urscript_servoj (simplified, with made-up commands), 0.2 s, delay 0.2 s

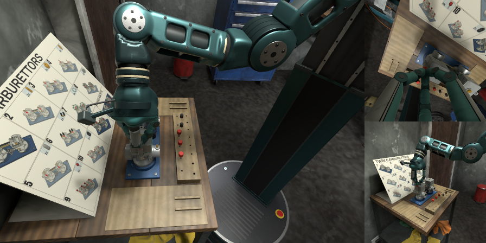R joints 36 32 71 40 -98 101, 507 -222 146, 0 0 -100, -64 -77 0, 0, tips 0 -8 153, 7 4 152, -5 3 152. Torso joints 836. Base. Camera 657 40 520, -52 -46 -72, -72 69 8
servoj([0.6248, 0.5597, 1.2422, 0.7017, -1.7065, 1.7706])
rq_move(255)
set_thumb([0.000, -0.008, 0.153])
set_index([0.007, 0.004, 0.152])
set_middle([-0.005, 0.003, 0.152])
set_torso([0.836])
set_base([0.000, 0.000, 0.0000])

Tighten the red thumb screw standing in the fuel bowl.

servoj([0.5450, 0.3822, 1.5208, 0.3080, -1.2743, 2.6755])
rq_move(231)
set_thumb([0.000, 0.012, 0.142])
set_index([-0.013, -0.008, 0.138])
set_middle([0.016, -0.009, 0.138])
set_base([0.000, 0.000, 0.0002])
